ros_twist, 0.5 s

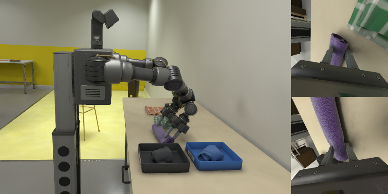R 470 -65 858, -57 -5 -82, 82 6 -57, 38. L 454 134 858, -57 -4 -82, 82 6 -57, 38. Base. Camera 159 -1328 1385, 12 97 -22, 99 -12 5

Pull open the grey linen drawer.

right_twist: {linear: {x: 0.030, y: 0.001, z: 0.049}, angular: {x: 0.03, y: -0.33, z: 0.00}}
right_gripper: {position: 0.042}
left_twist: {linear: {x: 0.032, y: 0.003, z: 0.051}, angular: {x: 0.02, y: -0.33, z: 0.00}}
left_gripper: {position: 0.042}
cmd_vel: {linear: {x: 0.000, y: 0.000}, angular: {z: 0.000}}
